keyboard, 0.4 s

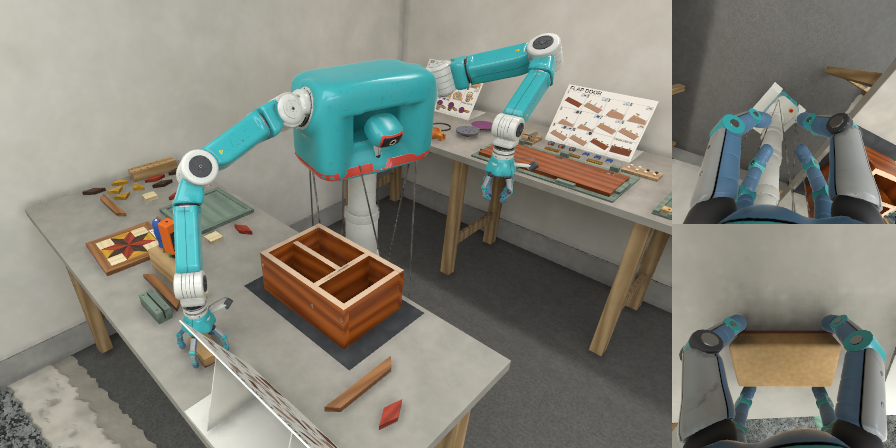R -369 949 921, -1 100 1, -12 0 -99, 104, tips 0 -59 123, 59 0 123, 0 59 123, -59 0 123. L 472 692 1278, 0 100 -1, 44 -1 -90, 42, tips 0 28 123, 27 0 123, 0 -27 123, -28 0 123. Base. Camera 967, -1 52 85, 100 2 0

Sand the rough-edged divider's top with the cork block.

R> x24 thumb 0 12 0 index -13 0 0 middle 0 -12 0 ring 12 0 0 L> x1
